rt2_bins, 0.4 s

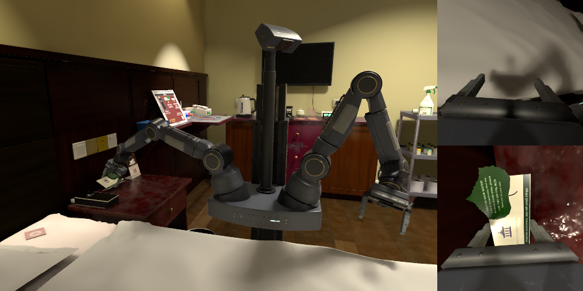R -86 -898 39, 0 -52 -85, 0 85 -52, 85. L 246 399 133, 72 -29 -63, -16 -95 26, 110. Base. Camera 1157 125 559, -94 -28 -21, -28 96 -1

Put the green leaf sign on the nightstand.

0 128 128 121 128 128 128 65 128 128 128 128 128 128 0 128 128 128
